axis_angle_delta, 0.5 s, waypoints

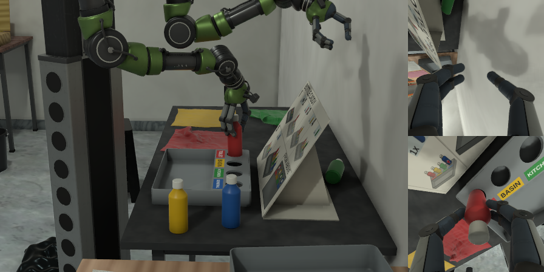R 333 187 130, 0 0 -100, -18 -98 0, 36, tips 0 -26 145, 12 25 146, -12 29 147. L 583 345 407, 66 -38 -64, 69 64 33, 41, tips 0 29 146, 12 -28 146, -12 -29 146. Base. Camera 1103 -1259 654, -50 81 -32, 85 52 0

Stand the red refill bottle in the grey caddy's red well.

right position: 0.0 0.0 -3.5; rotation: 0.92 -0.38 -0.07 0.1; gripper: 2.1; thumb: 0.0 1.4 -0.4; index: 0.0 -1.2 -0.4; middle: 0.0 -1.4 -0.3
left position: 0.0 0.0 0.0; rotation: 0.91 -0.41 0.00 0.1; gripper: 4.1; thumb: 0.0 0.1 0.0; index: 0.0 0.0 0.0; middle: 0.0 0.0 0.0
base: 0.0 0.0 0.0
